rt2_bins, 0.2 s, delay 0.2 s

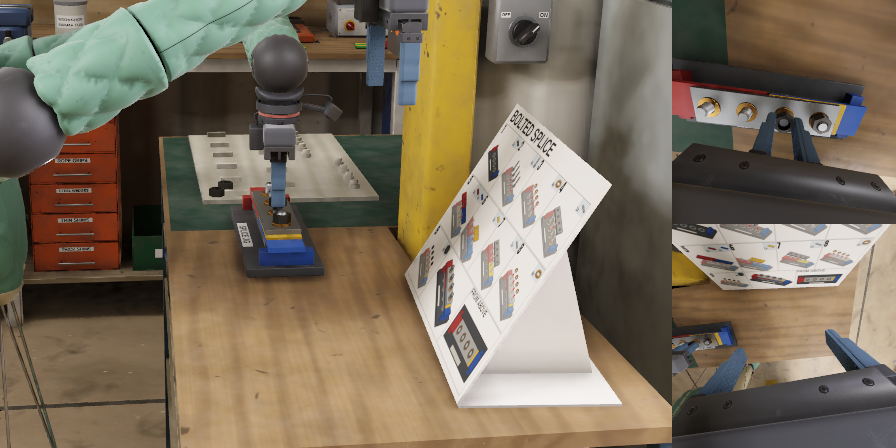R 605 -713 332, 0 0 -100, 0 -100 0, 110. L 556 -345 88, 0 1 -100, -20 -98 -1, 23. Camera 164 -1978 581, 27 91 -30, 96 -28 3

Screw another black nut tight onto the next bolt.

0 128 128 128 128 128 128 0 128 128 128 128 128 44 255
